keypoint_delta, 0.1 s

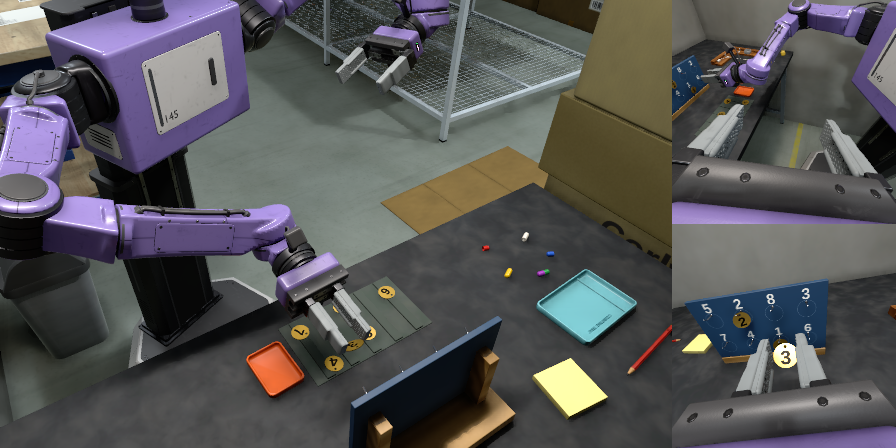R 25 581 447, 58 23 -78, -80 -1 -60, 30. L 53 414 904, -63 37 -68, -68 14 71, 94. Camera 1554, 1 65 76, 100 -1 0

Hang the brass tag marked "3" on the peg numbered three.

R498510455492451485497451493 L500500500
